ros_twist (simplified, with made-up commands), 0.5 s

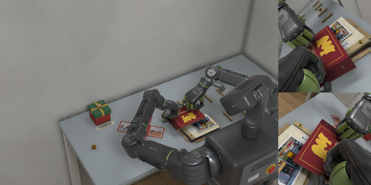R 524 -157 856, -1 1 -100, -1 100 1, 3, tips 17 19 108, 19 31 83, 6 43 75, -10 40 66, -28 98 106. L 526 -20 855, 1 -3 -100, -1 100 -3, 0, tips 17 -22 108, 19 -31 83, 6 -43 74, -10 -40 66, -22 -40 59. Base. Camera -649 836 2250, 66 -38 -64, -50 -87 0

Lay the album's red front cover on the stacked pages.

right_twist: {linear: {x: -0.004, y: -0.114, z: -0.010}, angular: {x: 0.01, y: 0.00, z: 0.00}}
right_gripper: {position: 0.000}
right_thumb: {thumb_x: 0.000, thumb_y: 0.000, thumb_z: 0.000}
right_index: {index_x: 0.000, index_y: 0.000, index_z: 0.000}
right_middle: {middle_x: 0.000, middle_y: 0.000, middle_z: 0.000}
right_ring: {ring_x: 0.000, ring_y: 0.000, ring_z: 0.000}
right_little: {little_x: 0.000, little_y: 0.000, little_z: 0.000}
left_twist: {linear: {x: -0.005, y: -0.115, z: -0.010}, angular: {x: 0.00, y: 0.00, z: 0.00}}
left_gripper: {position: 0.000}
left_thumb: {thumb_x: 0.000, thumb_y: 0.000, thumb_z: 0.000}
left_index: {index_x: 0.000, index_y: 0.000, index_z: 0.000}
left_middle: {middle_x: 0.000, middle_y: 0.000, middle_z: 0.000}
left_ring: {ring_x: 0.000, ring_y: 0.000, ring_z: 0.000}
left_little: {little_x: 0.000, little_y: 0.000, little_z: 0.000}
cmd_vel: {linear: {x: 0.000, y: 0.000}, angular: {z: 0.000}}
